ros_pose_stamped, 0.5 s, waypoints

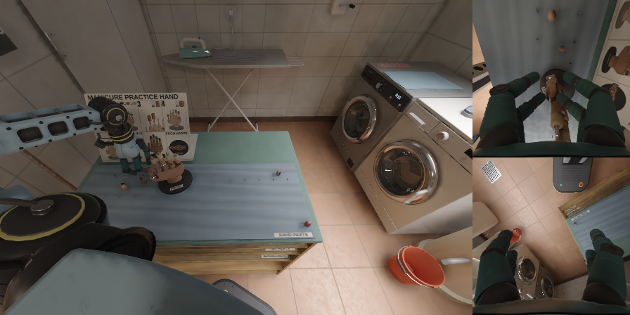R 333 -240 456, 0 0 -100, 0 100 0, 112, tips 19 -66 131, 19 66 131, -19 66 131, -19 -66 131. L 294 514 148, -2 1 -100, 85 53 -1, 34, tips 19 25 131, 19 -25 131, -19 -17 129, -19 16 129. Base. Head 29 49. Camera 120 39 631, 58 31 -75, 48 -88 0
right_pose: {position: {x: 0.3334, y: -0.2398, z: 0.4562}, orientation: {x: 0.000, y: -1.000, z: 0.000, w: 0.001}}
right_gripper: {position: 0.1117}
right_thumb: {thumb_x: 0.0186, thumb_y: -0.0659, thumb_z: 0.1311}
right_index: {index_x: 0.0186, index_y: 0.0657, index_z: 0.1312}
right_middle: {middle_x: -0.0186, middle_y: 0.0657, middle_z: 0.1312}
right_ring: {ring_x: -0.0186, ring_y: -0.0657, ring_z: 0.1312}
left_pose: {position: {x: 0.2937, y: 0.5138, z: 0.1485}, orientation: {x: -0.483, y: -0.875, z: 0.002, w: 0.011}}
left_gripper: {position: 0.0338}
left_thumb: {thumb_x: 0.0186, thumb_y: 0.0252, thumb_z: 0.1313}
left_index: {index_x: 0.0186, index_y: -0.0248, index_z: 0.1313}
left_middle: {middle_x: -0.0186, middle_y: -0.0169, middle_z: 0.1294}
left_ring: {ring_x: -0.0186, ring_y: 0.0162, ring_z: 0.1292}
base: {forward: 0.0000, left: 0.0000, turn_left: 0.000}
head: {pan: 0.499, tilt: 0.853}

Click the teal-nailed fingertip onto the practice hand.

right_pose: {position: {x: 0.3332, y: -0.2399, z: 0.4560}, orientation: {x: 0.000, y: -1.000, z: 0.000, w: 0.001}}
left_pose: {position: {x: 0.2944, y: 0.5496, z: 0.1442}, orientation: {x: -0.646, y: -0.763, z: -0.002, w: 0.009}}
left_gripper: {position: 0.0324}
left_thumb: {thumb_x: 0.0186, thumb_y: 0.0244, thumb_z: 0.1313}
left_index: {index_x: 0.0186, index_y: -0.0239, index_z: 0.1313}
left_middle: {middle_x: -0.0186, middle_y: -0.0226, middle_z: 0.1303}
left_ring: {ring_x: -0.0186, ring_y: 0.0237, ring_z: 0.1313}
base: {forward: 0.0000, left: -0.0004, turn_left: -0.001}
